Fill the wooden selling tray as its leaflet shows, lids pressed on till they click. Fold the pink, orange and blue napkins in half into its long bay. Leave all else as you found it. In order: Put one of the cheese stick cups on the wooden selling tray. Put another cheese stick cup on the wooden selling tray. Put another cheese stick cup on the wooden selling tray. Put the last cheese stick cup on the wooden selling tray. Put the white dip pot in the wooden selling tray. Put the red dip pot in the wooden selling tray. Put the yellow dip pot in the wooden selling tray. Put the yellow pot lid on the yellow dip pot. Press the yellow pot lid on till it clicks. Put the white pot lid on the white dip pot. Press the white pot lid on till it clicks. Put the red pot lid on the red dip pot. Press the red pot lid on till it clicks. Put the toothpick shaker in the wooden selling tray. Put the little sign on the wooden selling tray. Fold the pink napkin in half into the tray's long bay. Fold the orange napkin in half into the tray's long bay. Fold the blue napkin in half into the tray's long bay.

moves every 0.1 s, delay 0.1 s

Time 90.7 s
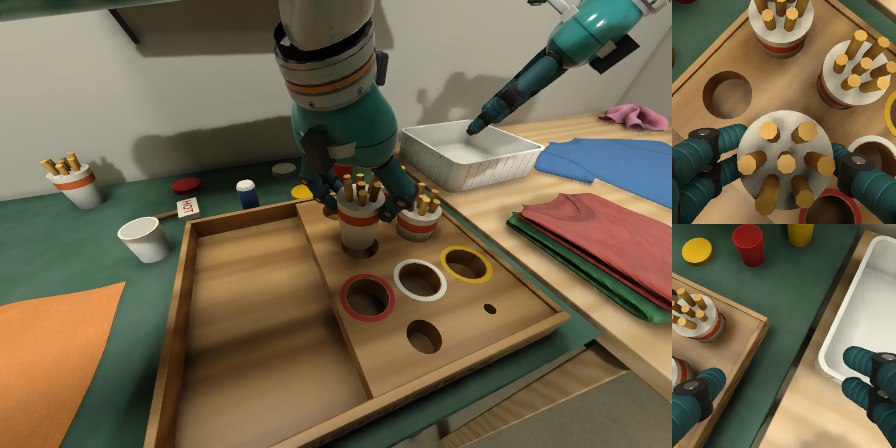C540 R558528343461585535565499576079t500451646i512548647m488548647e630454272 L507543310521591535584502446049t500535645i512469646m488469646e426495261 E480540

hold
hold
L500501500
L500503500
L500507500
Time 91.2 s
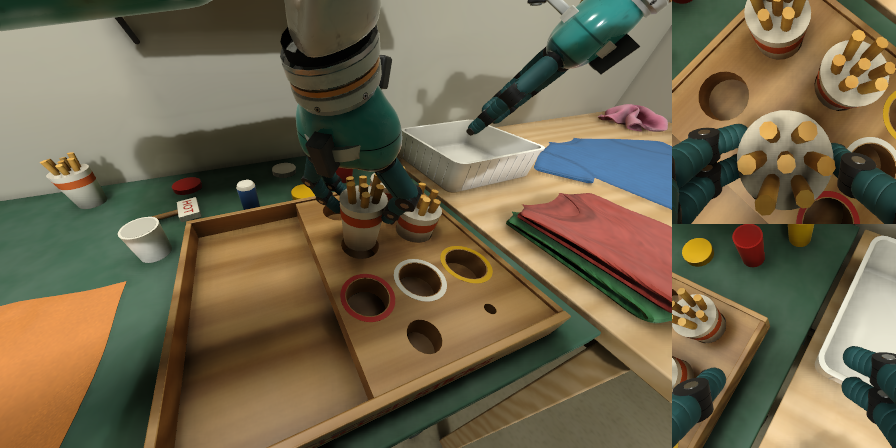C540 R558528343461585535565499576079t500451646i512548647m488548647e630454272 L507544310521591535584502446049t500535645i512469646m488469646e426495261 E480540

L500510500
L500512500
L500512499
L501512499
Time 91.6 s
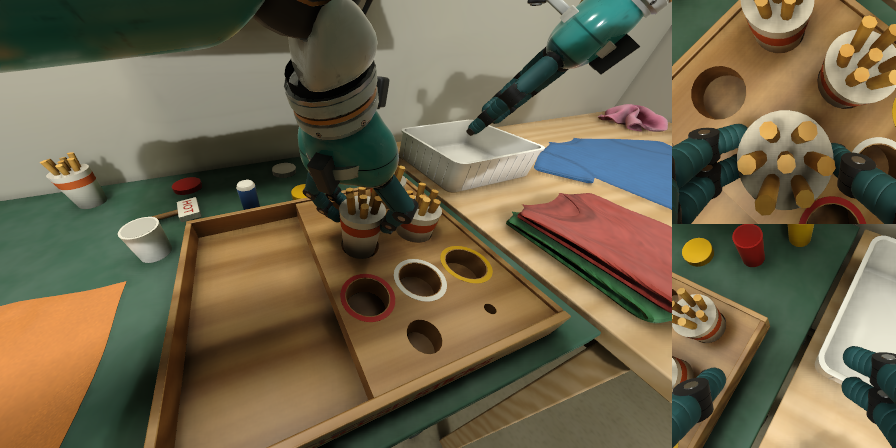C540 R558528343461585535565499576079t500451646i512548647m488548647e630454272 L507549310521591535584502446049t500535645i512469646m488469646e426497261 E480540

L501511500
L500508500
L500505500
hold
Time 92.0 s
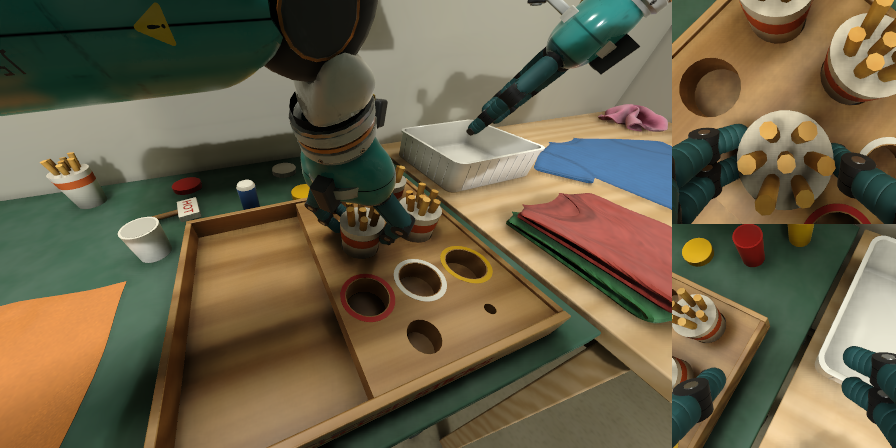C540 R558528343461585535565499576079t500451646i512548647m488548647e630454272 L507553310521591535584502446049t500535645i512469646m488469646e427499260 E480540

hold
Lt500495499i500504499m500504499
Lt500498500i500501500m500501500
Lt500501500i500499500m500499500
Lt500502500i500498500m500498500
Lt500504500i500497500m500497500
Lt500504500i500496500m500496500
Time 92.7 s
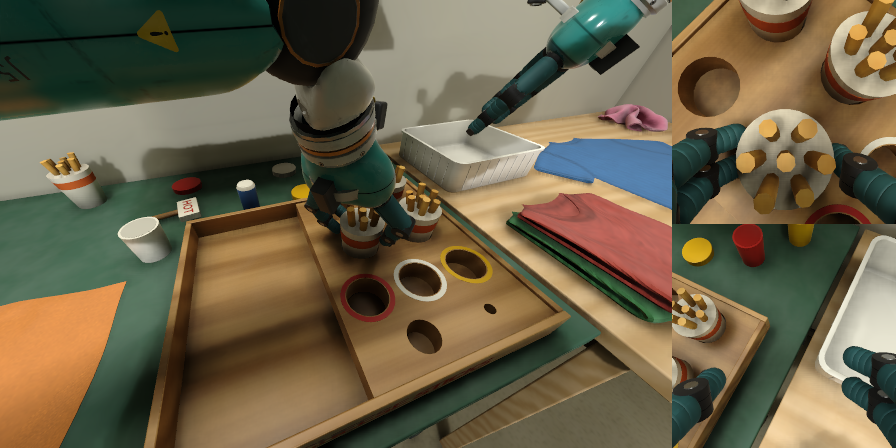C540 R558528343461585535565499576079t500451646i512548647m488548647e630454272 L507553310521591535584502446053t500537645i512467646m488467646e427499260 E480540

Lt500509500i500490500m500489500
Lt500507500i500490500
hold
Lm500497500
